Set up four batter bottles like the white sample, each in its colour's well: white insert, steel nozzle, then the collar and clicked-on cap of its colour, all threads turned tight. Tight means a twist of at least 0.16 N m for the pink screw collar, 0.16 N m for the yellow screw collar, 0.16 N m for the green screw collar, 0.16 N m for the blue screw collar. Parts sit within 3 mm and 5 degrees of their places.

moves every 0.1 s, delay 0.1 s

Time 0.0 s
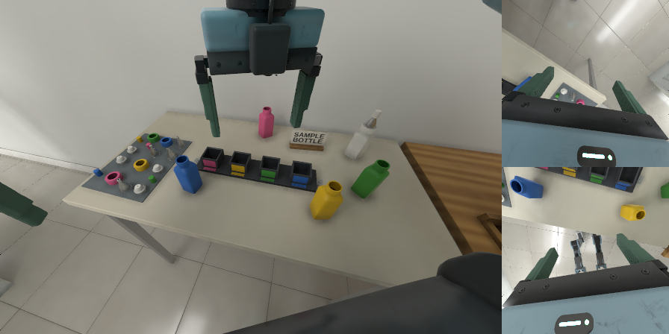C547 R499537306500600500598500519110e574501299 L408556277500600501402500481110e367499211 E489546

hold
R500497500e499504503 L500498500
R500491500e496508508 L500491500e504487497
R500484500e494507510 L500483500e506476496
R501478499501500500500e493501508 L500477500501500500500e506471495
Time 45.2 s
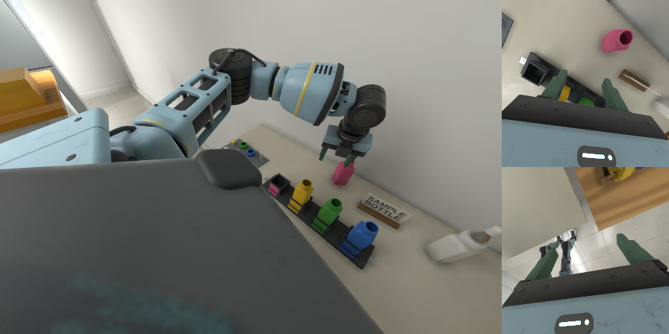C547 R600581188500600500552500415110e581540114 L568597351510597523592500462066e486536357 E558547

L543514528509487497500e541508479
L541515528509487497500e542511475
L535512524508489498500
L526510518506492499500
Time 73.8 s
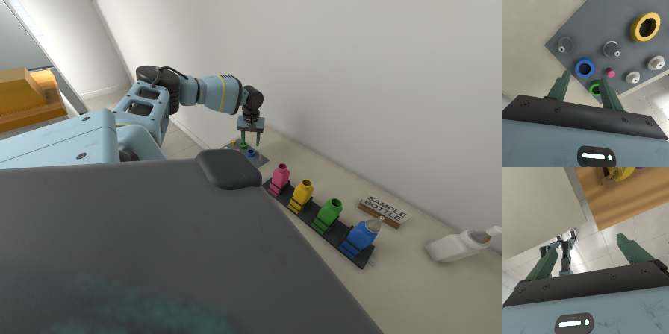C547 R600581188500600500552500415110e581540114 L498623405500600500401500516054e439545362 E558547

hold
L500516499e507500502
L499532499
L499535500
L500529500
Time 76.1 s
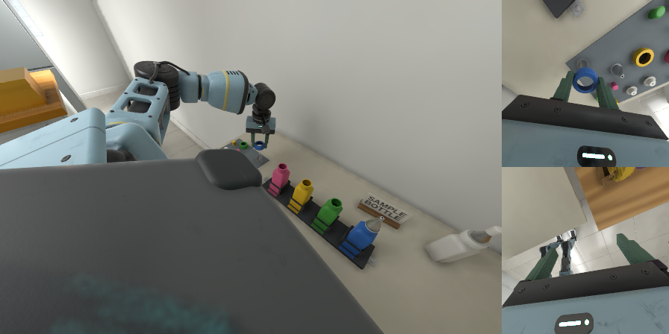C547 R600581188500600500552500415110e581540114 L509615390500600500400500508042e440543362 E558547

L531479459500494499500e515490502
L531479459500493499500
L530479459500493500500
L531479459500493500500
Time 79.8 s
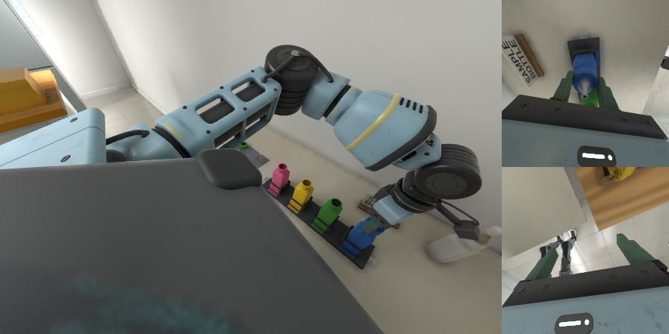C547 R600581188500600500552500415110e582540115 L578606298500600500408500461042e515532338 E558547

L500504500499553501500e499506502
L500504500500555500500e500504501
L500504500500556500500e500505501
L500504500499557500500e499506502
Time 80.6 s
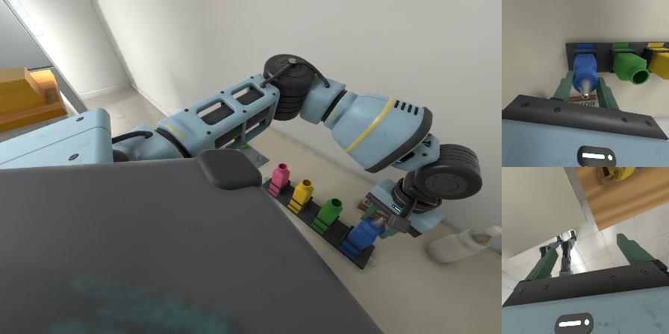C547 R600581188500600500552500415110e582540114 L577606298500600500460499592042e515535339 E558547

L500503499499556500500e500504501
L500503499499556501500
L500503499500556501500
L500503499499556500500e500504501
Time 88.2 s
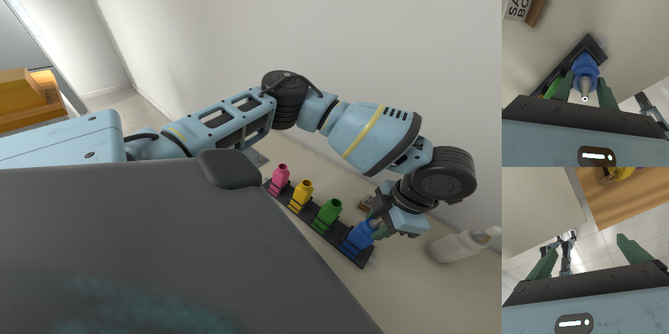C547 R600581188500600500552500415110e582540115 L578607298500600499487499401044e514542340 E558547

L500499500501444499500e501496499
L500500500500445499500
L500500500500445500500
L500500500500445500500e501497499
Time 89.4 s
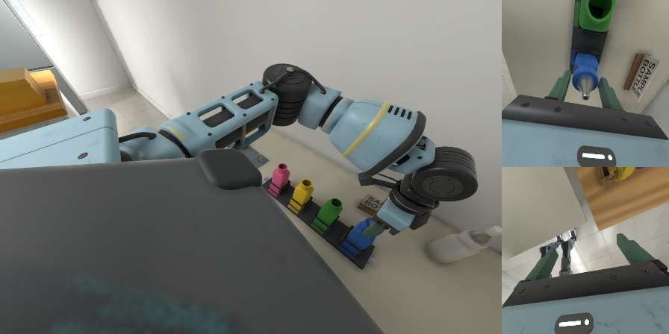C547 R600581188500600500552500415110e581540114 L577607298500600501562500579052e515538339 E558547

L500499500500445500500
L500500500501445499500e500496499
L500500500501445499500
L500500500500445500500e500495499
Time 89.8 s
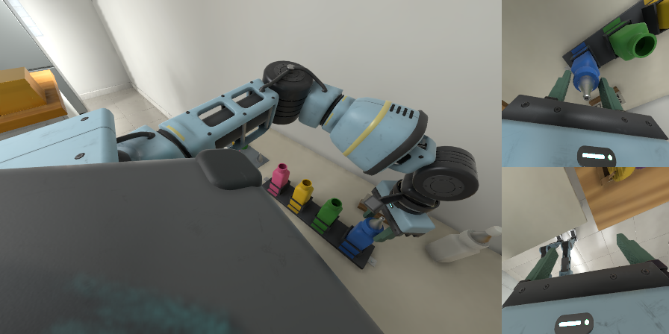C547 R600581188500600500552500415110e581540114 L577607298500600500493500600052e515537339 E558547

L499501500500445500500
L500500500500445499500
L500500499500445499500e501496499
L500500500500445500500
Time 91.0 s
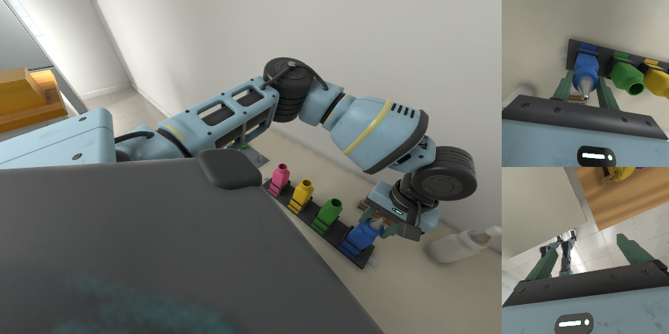C547 R600581188500600500552500415110e582541114 L577607298500600500448500586043e515537339 E558547

L501501500500555501500
L500501500499555500500e500504501
L500501500499555500500
L500501500500555500500
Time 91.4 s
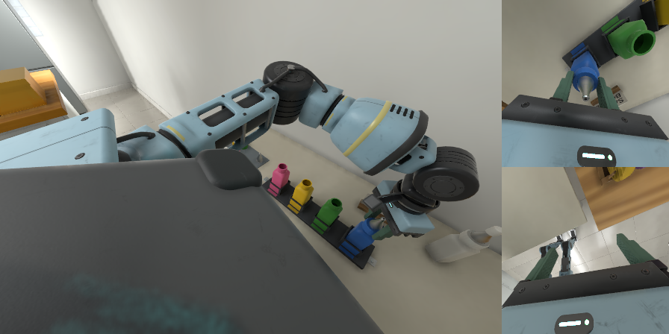C547 R600581188500600500552500415110e581540114 L577607298500600500518500598043e515538339 E558547

L500501499500555500500e500502500
L501501499499555500500
L501501500499555500500
L500502500499555500500e500502501
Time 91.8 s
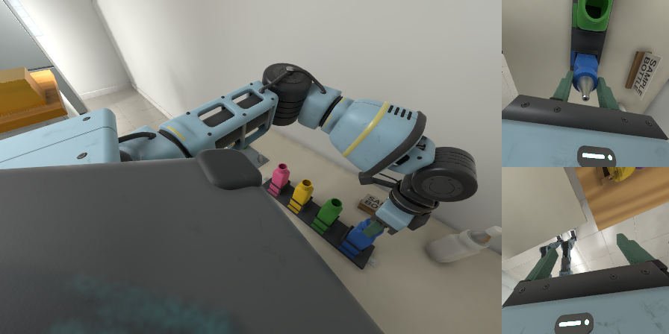C547 R600581188500600500552500415110e581540114 L577607298500600501585500552043e514539339 E558547

L500502499500555500500
L500501499500555500500
L501502499499555500500e500503500
L501502500499555500500
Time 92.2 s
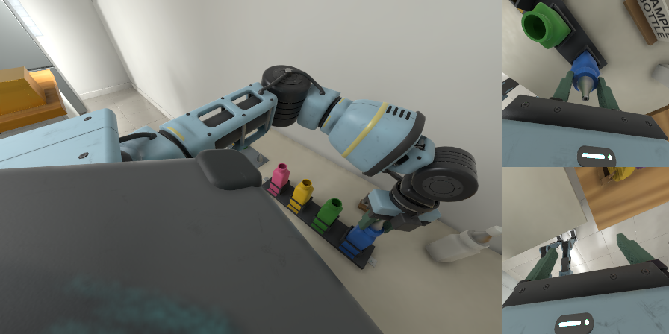C547 R600581188500600500552500415110e581540114 L577607298500600501593500463043e514540340 E558547

L500502499499555500500
L500502499499555500500e499503501
L500502499499555500500
L500502499499555500500
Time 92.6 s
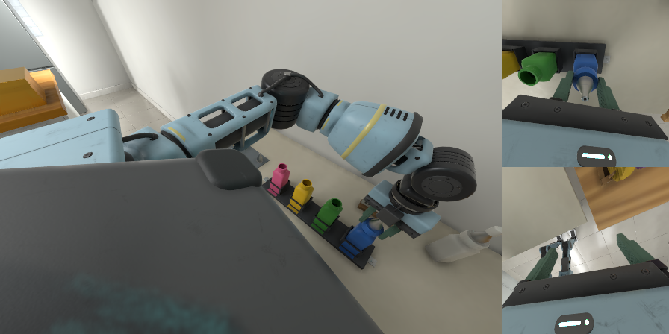C547 R600581188500600500552500415110e581540114 L577607298500600500545500411043e514541340 E558547

L500502499499551500500e500502500
L500502499499533500500
hold
hold
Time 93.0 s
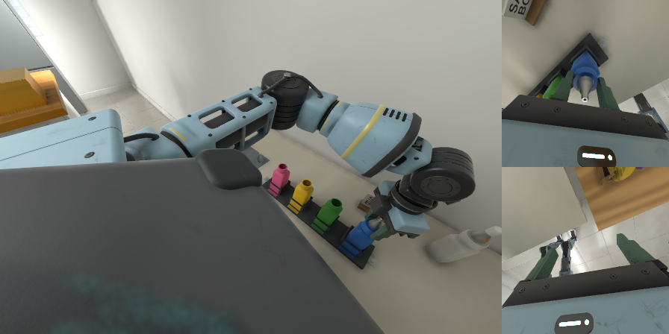C547 R600581188500600500552500415110e582540114 L578608298500600500478500403043e514542340 E558547

L501501499500500500500
hold
L500502499500496500510
L500502499500476499509
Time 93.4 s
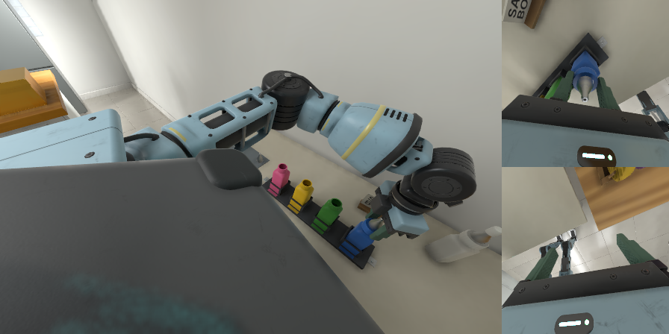C547 R600581188500600500552500415110e582540114 L578608298500600500476500403043e514542340 E558547

L500501500500455499500e499499501
L501499501500446499500
L500499500500445500500e500497500
L500500500500445500500
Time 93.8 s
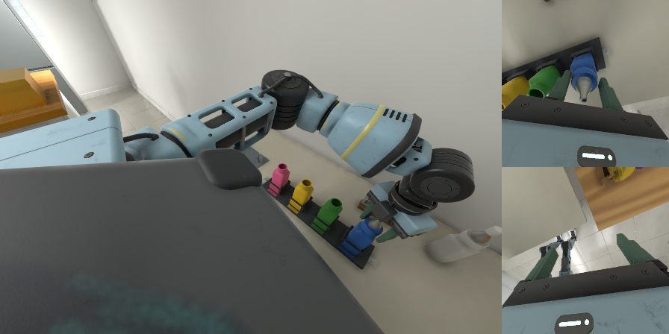C547 R600581188500600500552500415110e582541114 L578608298500600500540500408052e514541340 E558547

L500500500500445500500e500497500
L500500500500445500500
L500500500501445500500
L500500500501445499500e500496499
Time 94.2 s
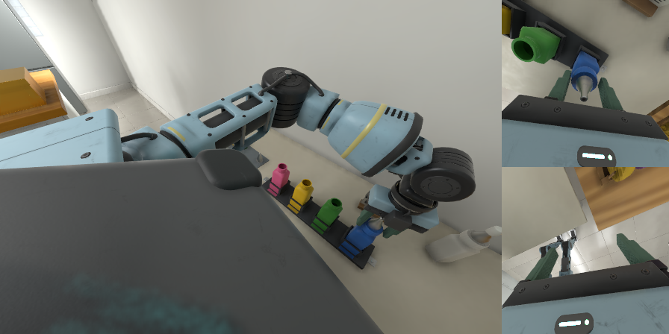C547 R600581188500600500552500415110e581540114 L577608298500600500591500458052e514541340 E558547

L500500500500445499500
L500499500500445500500e501497499
L500501501500445500500
L500500500500445500500e501496499
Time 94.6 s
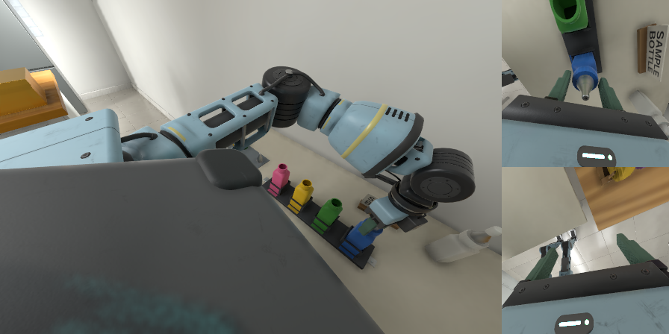C547 R600581188500600500552500415110e581540114 L577608298500600500592500539052e514540339 E558546

L500500500500445500500
L500500500501445500500
L500500500500445500500e499496500
L500500500500445499500
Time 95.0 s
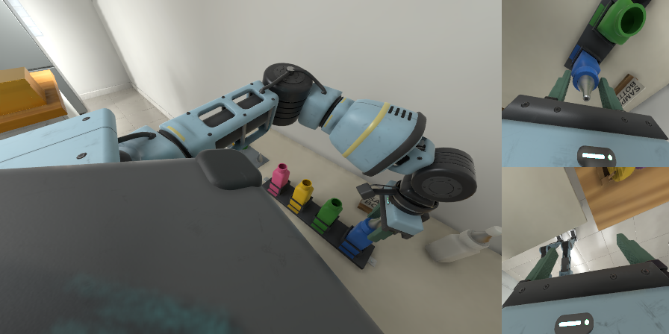C547 R600581188500600500552500415110e581540114 L577608298500600500533500594052e515539339 E558547

L500499500501445499500
L499500500500445500500e501496499
L500500500500445500500
L500500500500445500500
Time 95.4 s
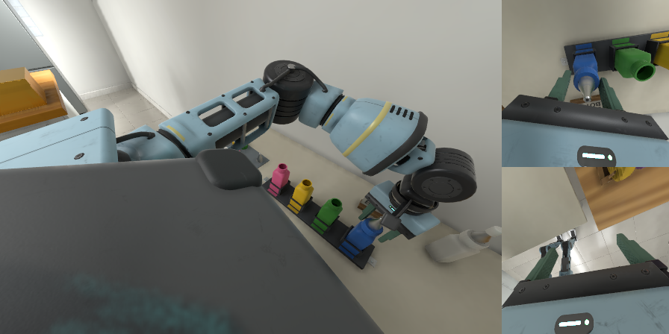C547 R600581188500600500552500415110e581540114 L577607298500600500452500588052e515537339 E558547

L500500500500452500484e500496499
L500500500500490500500
L500500500500531500500
L500501499500551500500e500503501
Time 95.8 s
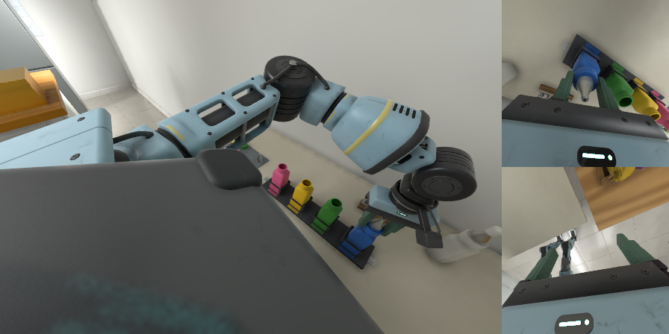C547 R600581188500600500552500415110e581540114 L578608298499600500413500550042e515536338 E558547

L500500499500554500500
L500500499499554500492
L501501500499554500500e499503501
L501501500499554500500
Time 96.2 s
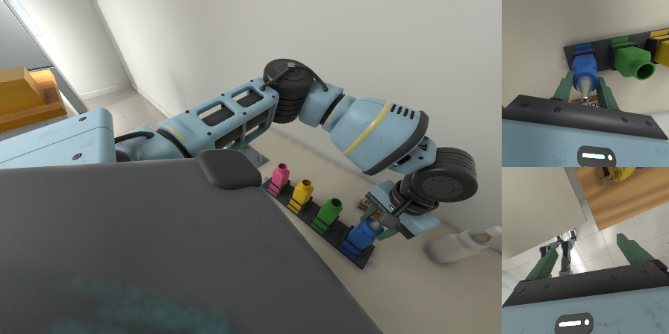C547 R600581188500600500552500415110e581540114 L577607298500600500484500599042e514537339 E558547

L500501500500554500500
L500501499500554500500e499502501
L500501499499554501500
L501501500499554501500
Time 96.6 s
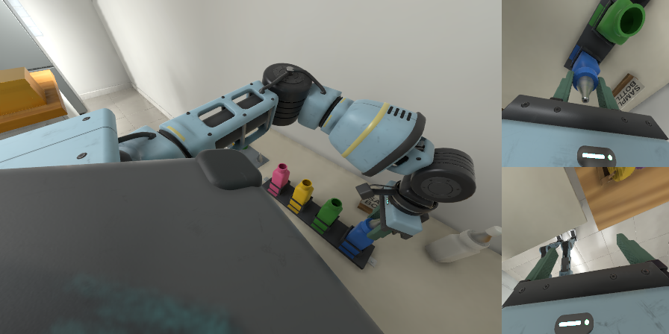C547 R600581188500600500552500415110e581540114 L577608298500600501552499585042e514539339 E558547

L500501500499554500500e498503502
L500501500499554500500
L500501499500554500500
L500501499500553500500e501503500
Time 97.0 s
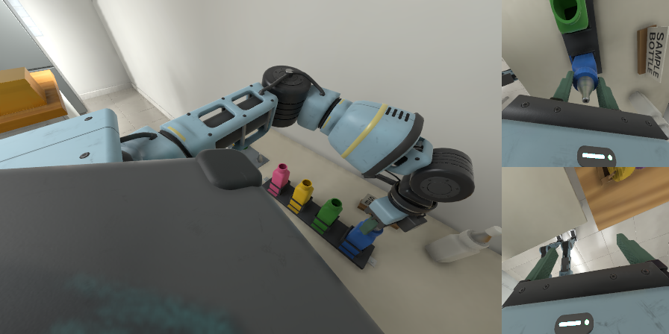C547 R600581188500600500552500415110e582540114 L578608298500600500599500510042e514541340 E558547

L500501500499553500500
L500501500499554501500e500501500
L500501499500554500500
L500501499500554500500
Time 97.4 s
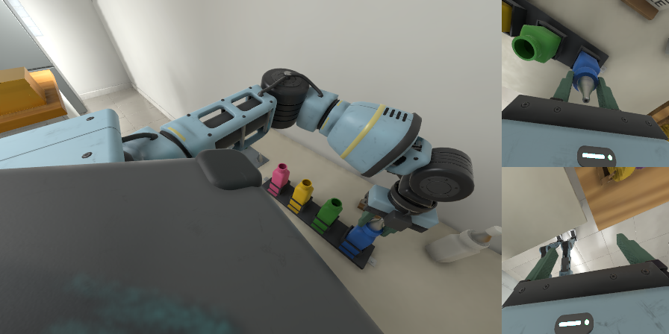C547 R600581188500600500552500415110e581540114 L577608298500600500582500443042e514541340 E558547

L500501500499550500500e501502500
L501501500499532500500
L501501499500512500500
hold
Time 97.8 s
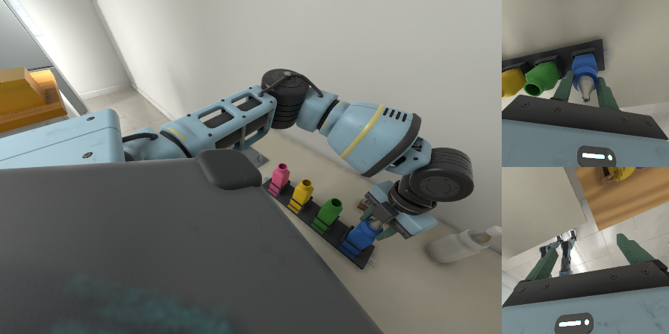C547 R600581188500600500552500415110e582540114 L577608298500600500530500405042e514541340 E558547

hold
L500501499500503500512
hold
hold
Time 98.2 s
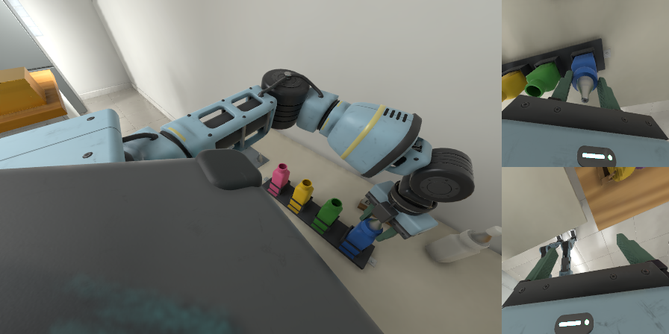C547 R600581188500600500552500415110e581540114 L577608298500600500528500404053e514541340 E558547

hold
L500490501500498500500
L501474501500496500500
L499459502500494500500
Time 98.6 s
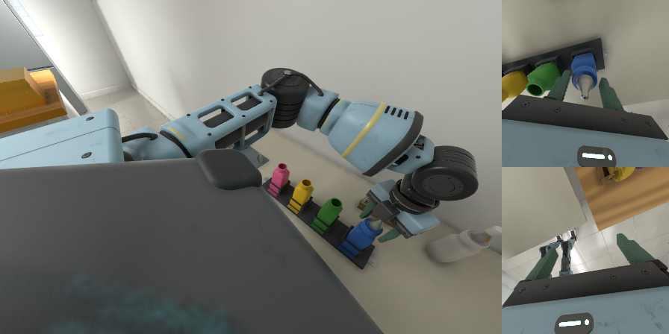C547 R600581188500600500552500415110e581540114 L577603298500600500530500405054e514539340 E558547

L494452504500492500500e491474504
L484457511500491500474e482475511
L471471520500492500500e471482520
L462489527500492500500
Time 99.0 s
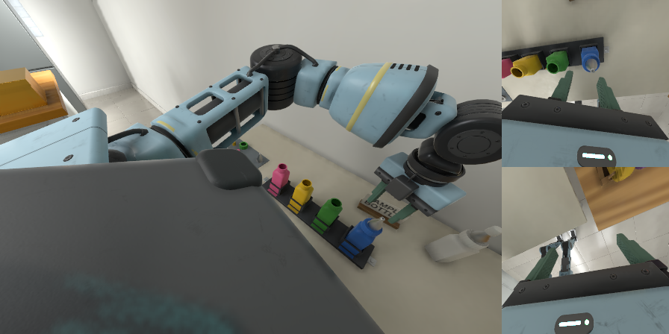C547 R600581188500600500552500415110e581540115 L572587302501600500540500408039e510531343 E558546

L458502530500492500500
L457510530500492501500
L457513529500491501500
L458513529500491501500e453505519
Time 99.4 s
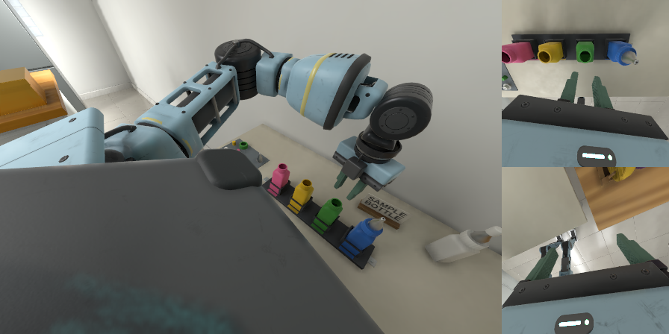C547 R600581188500600500552500415110e581540114 L554588314501600500551500414028e492531354 E558547

L458513529500492500500
L458513529500492500500
L457514529500492501500
L457513529500492501500
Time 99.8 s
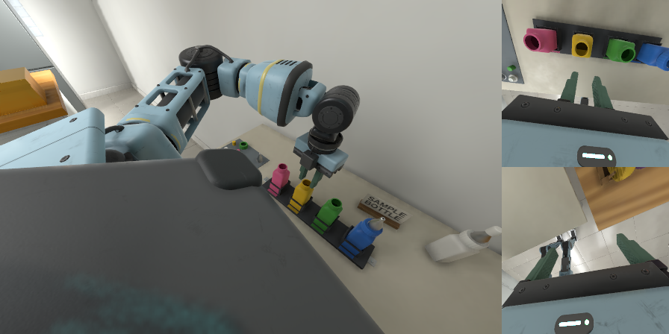C547 R600581188500600500552500415110e581540114 L536594327501600500562500421028e470535362 E558547

L458512529500492500500
L458513529500492500500
L457513530500492501500
L457513529500492501500
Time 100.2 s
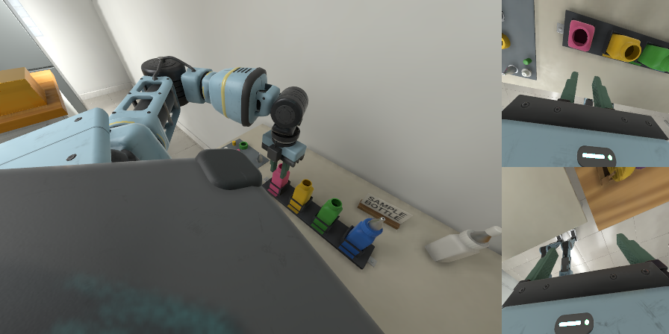C547 R600581188500600500552500415110e581540114 L517600340501600500571499430028e446541363 E558547

L458513529500492500500
L458513529500492500500
L458513529500491501500
L458513529501491501500
